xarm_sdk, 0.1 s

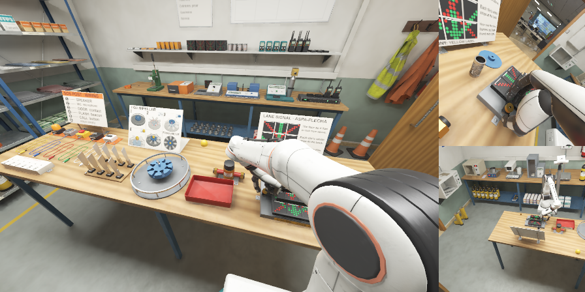R 505 63 76, -1 -5 -100, 18 -98 5, 40, tips 21 36 176, 33 97 178, 9 97 178, -14 57 93, -30 57 83. Base. Camera 26 177 655, 79 18 -59, 23 -97 0
arm.set_servo_cartesian([504.7, 63.0, 76.1, 177.2, 0.9, 10.1])
arm.set_gripper_position(246)
arm.move_thumb(21.5, 36.2, 176.2)
arm.move_index(33.5, 97.1, 178.1)
arm.move_middle(9.0, 96.9, 177.7)
arm.move_ring(-14.4, 57.4, 93.1)
arm.move_little(-30.5, 56.6, 82.9)
base.move(0.0, 0.0, 0.0)

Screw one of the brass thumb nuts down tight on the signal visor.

arm.set_servo_cartesian([503.7, 62.2, 76.4, 177.1, 0.7, 35.5])
arm.set_gripper_position(241)
arm.move_thumb(21.6, 37.2, 176.2)
arm.move_index(33.5, 95.6, 178.1)
arm.move_middle(9.0, 95.9, 177.7)
arm.move_ring(-14.4, 57.4, 93.4)
arm.move_little(-30.5, 55.6, 84.4)
base.move(0.0, 0.1, 0.0)
